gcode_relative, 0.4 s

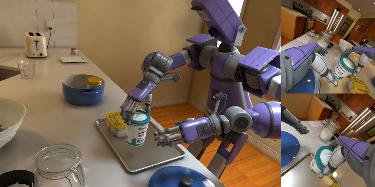R 580 125 187, 5 1 -100, 94 34 5, 92, tips 15 -9 124, 21 99 126, 4 99 125, -13 93 121. L 524 240 192, 29 -81 -50, -94 -34 0, 96, tips 15 12 123, 21 -106 124, 4 -106 125, -13 -107 122. Camera 954 746 588, -48 -79 -39, -87 47 11

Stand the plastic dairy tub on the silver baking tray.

T1 G91 G1 X-0.7 Y3.8 Z-50.9 A0.0 B0.0 C0.0 S77.3
T2 G91 G1 X0.0 Y0.2 Z0.0
